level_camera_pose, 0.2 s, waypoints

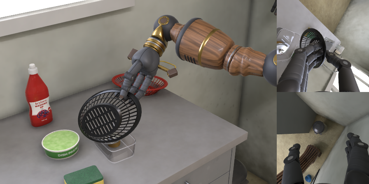R 633 498 1715, -38 92 -10, 35 24 91, 126, tips 0 -75 145, 23 74 147, 0 74 147, -23 74 147. L -50 477 893, -52 58 -63, -15 -79 -60, 0, tips 0 10 144, 23 -9 146, 0 -6 146, -23 -8 146. Camera 702, -1 47 88, 100 3 0
R658624679462592490535524591126t500500500i500500500m500500500r500500500 L487619473448558437485421440000t500500500i500500500m500500500r500500500

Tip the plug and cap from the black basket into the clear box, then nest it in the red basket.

L488619474448557437485421441000t500483491i500514493m500508496r500514493
